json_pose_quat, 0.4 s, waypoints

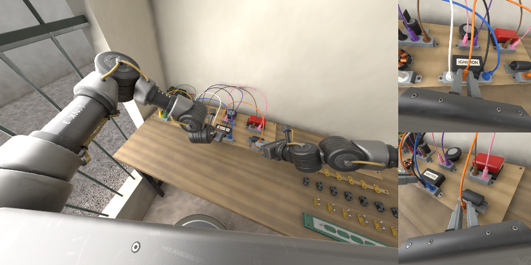R 496 -247 63, 68 31 -67, 41 -91 0, 11. L 556 -52 63, 65 -36 -67, -49 -87 0, 11. Base. Camera 126 6 577, 62 5 -78, 8 -100 0
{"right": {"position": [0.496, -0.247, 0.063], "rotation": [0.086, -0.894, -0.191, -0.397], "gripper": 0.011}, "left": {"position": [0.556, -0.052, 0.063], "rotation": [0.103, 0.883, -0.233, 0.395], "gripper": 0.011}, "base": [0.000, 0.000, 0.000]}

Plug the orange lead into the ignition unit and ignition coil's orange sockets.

{"right": {"position": [0.496, -0.248, 0.056], "gripper": 0.000}, "left": {"position": [0.556, -0.052, 0.057], "gripper": 0.000}}
